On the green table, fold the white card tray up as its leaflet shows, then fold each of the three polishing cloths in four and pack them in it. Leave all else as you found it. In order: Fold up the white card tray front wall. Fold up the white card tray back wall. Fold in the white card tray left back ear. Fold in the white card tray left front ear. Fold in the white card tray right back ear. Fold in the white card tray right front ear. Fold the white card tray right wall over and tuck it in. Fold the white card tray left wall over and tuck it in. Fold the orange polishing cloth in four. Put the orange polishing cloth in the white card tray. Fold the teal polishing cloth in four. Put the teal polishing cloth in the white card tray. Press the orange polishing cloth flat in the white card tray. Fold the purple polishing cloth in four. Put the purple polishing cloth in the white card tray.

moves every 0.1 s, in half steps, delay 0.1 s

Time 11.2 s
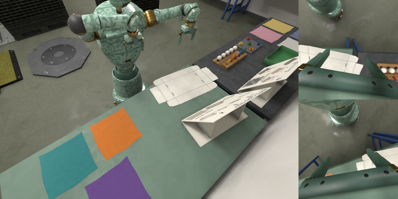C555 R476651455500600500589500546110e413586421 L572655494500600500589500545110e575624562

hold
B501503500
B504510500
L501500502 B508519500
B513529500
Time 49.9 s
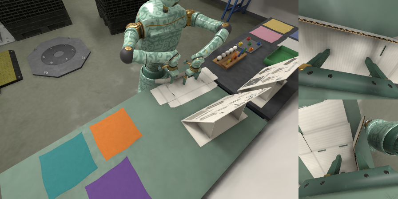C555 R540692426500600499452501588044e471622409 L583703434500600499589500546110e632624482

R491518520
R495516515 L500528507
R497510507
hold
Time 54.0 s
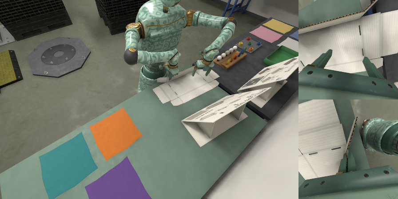C555 R543696434500600500450500587002e476624409 L600689437495600502600505503096e643621494

R507500507 L523502502504522510496
R507500507500498500500 L522502500504520510500
R508500509 L522502500504520507500
R508498509 L524502501504522507500
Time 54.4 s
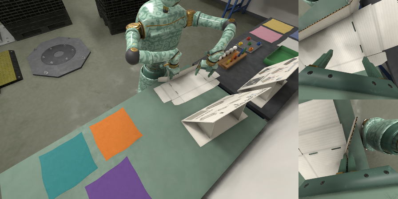C555 R544696435500600500450500586002e479624409 L605690437490599506599511487092e645624496

R508498509 L523502502503522508496
R508500509500498500500 L523502502503522508500
R508500509 L523502502503522508500
R507500507 L523502502503522508500
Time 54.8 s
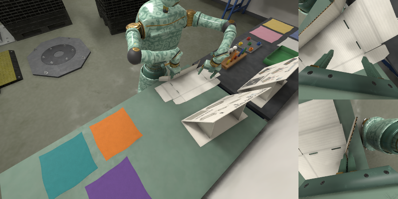C555 R546696437500600500449500586002e481623409 L610690438485598511594517471088e646627497

R507498507501498502500 L524502501504522507495
R508498509 L524500501505520508500
R508500509500498500500 L523502502505520508500
R508500509 L523502502503522508500
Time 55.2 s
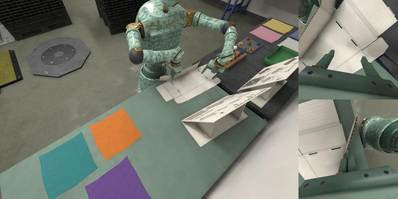C555 R548696439500600500448500586002e484623409 L615691438481597517587524457083e646629497

R506500510500498500500 L523500502503522508496
R506498510 L524500501503522508500
R508498509 L524502501504522507500
R507500507500498500500 L524502504504522507500
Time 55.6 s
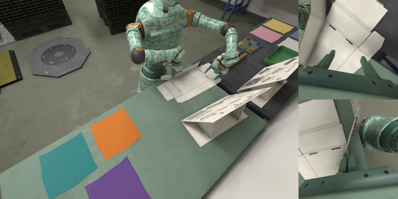C555 R550696440500600500448500585002e486623410 L620691438478595522577531444079e646631497

R507500507 L524502504503522508496
R508498509500498500500 L524500501503520508500
R508498509 L524500501504520507497
R508500509 L524502501504522507500
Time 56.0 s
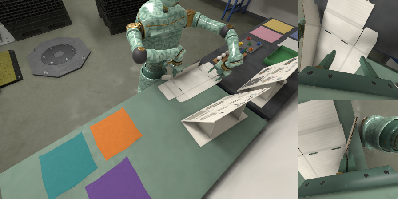C555 R552696442500600500447500585002e488623410 L626692438477593528565537433072e645633495

R507500507 L523502502503522508500
R507500507500498500500 L518500503502518506500
R504498507 L514500503502512503500
R503498505 L510500501501510502500
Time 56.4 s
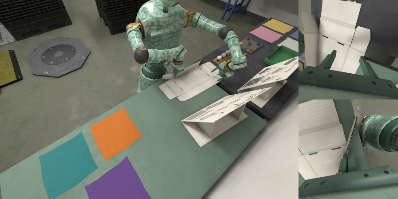C555 R553696443500600500446500584002e491623411 L631692438476591534552541426072e642634492

L507500500501506502497
hold
hold
L498498501
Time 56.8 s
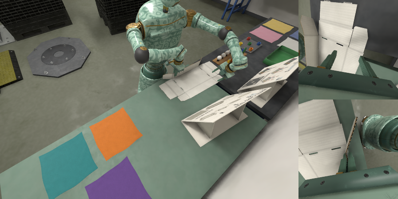C555 R554696444500600500446500584002e491623411 L632692438477590536549543424069e641635491

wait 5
R498498504 L499496503
hold
hold
R498498501
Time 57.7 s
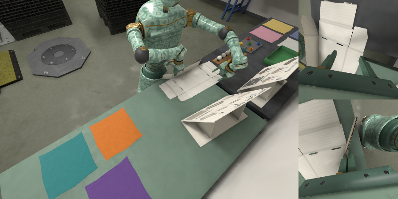C555 R554696444500600500446500584002e491623411 L632692439477591536549543424069e642634491

hold
R498498501501500502520
hold
R501500502500500500500
hold
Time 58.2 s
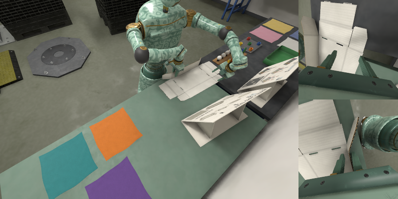C555 R553696444499600500446500584022e491623411 L632692438477590536549543424069e642634491

R498498501500500500508
R497492502
R498488504
hold
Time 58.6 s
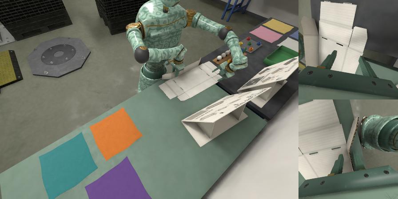C555 R553695444500600500446500584030e491622411 L632692438477590536549543424069e642634491

hold
hold
R501484502500504500500 L500500500
R503468501500510500506 L500502500
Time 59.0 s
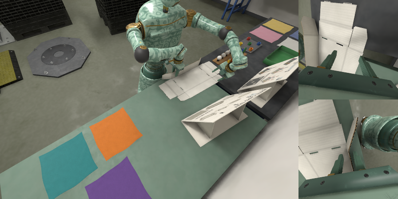C555 R553694445499600500446500584030e491622411 L632692438477590536549543424069e642634491

R506454501500516500500 L502504499
R508450502500522500506 L502504499
R516462499500528500500 L502504499500502500500
R522478498500534500507 L502506499
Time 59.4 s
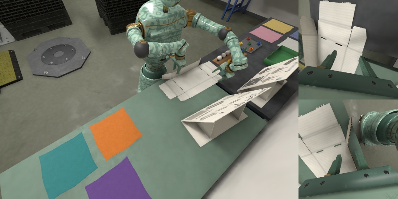C555 R555685444500600500459500591042e491614412 L632693438477590536549543424069e641635490

R527492497500534500500 L502508496
R527498497500534500507 L502506496
R528502499500534500500 L502506499
R529502498499534498507 L502506499
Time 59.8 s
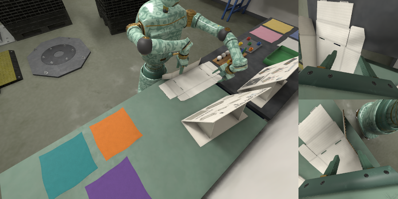C555 R561683444500600500483499599056e496610414 L633695437477590536549543424069e640636489

R529500498497534499500 L502506496
R527500497498534501507 L502506496
R527502497500536500500 L502506499
R528502496502534499506 L501506502499502498500
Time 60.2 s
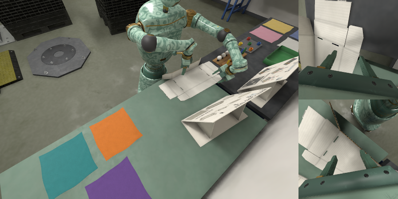C555 R567684443499600500510500600070e502608417 L633696436477590536549543424069e639637488

R529500498499534498500 L500506500
R528500499499534498507 L500508500
R527500497500534500500 L500508500
R528500496500534500507 L500506500
